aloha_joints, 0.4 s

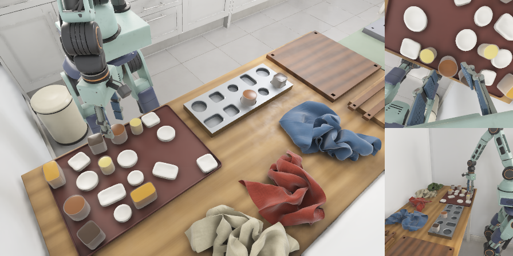R joints 12 19 -12 132 9 29 -71, 355 -136 84, 1 0 -100, 63 -77 0, 62. Torso joints 399. Base. Camera 868 -256 669, -48 40 -78, 62 79 2
[0.204, 0.340, -0.217, 2.298, 0.158, 0.513, -1.232, 0.45, 0.399, 0.000, 0.000, 0.000]

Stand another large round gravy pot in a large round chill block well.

[0.187, 0.348, -0.221, 2.303, 0.145, 0.496, -1.215, 0.45, 0.399, 0.000, 0.000, 0.000]
